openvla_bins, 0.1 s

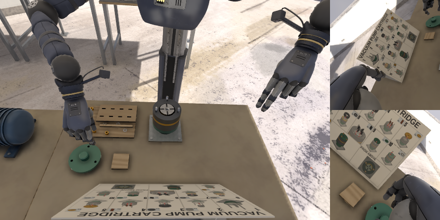R -237 82 594, 3 64 76, 21 74 -64, 26, tips 15 18 124, 15 75 125, 6 43 74, -10 40 66, -21 39 60. L 300 -45 520, -6 66 75, 62 -56 55, 96, tips 15 12 123, 23 -105 125, 7 -106 126, -10 -40 66, -21 -39 60. Base. Camera 1490, 6 -66 -75

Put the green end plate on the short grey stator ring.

118 135 129 127 123 128 69 128 128 128 128 128 128 128 128 128 128 128 128 128 128 128 128 128 128 128 128 128 255 128 128 128 128 128 128 128 128 128 128 128 128 128 128 128 128 128 128
